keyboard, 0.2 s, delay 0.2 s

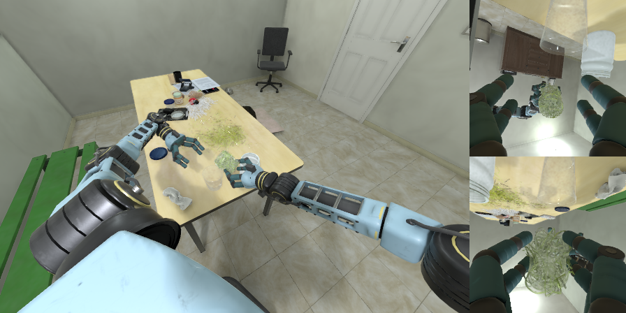R -5 474 380, -66 41 63, -66 9 -75, 35, tips 19 -26 131, 19 25 131, -19 26 131, -19 -26 131. L -178 490 468, 76 44 -48, 49 11 87, 82, tips 19 48 131, 19 -50 131, -19 -49 131, -19 48 131. Camera 681, 0 72 69, 100 0 0

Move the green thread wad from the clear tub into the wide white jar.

R> middle 0 0 1 L> d31 r16 s9 x8 thumb 0 -1 0 index 0 3 0
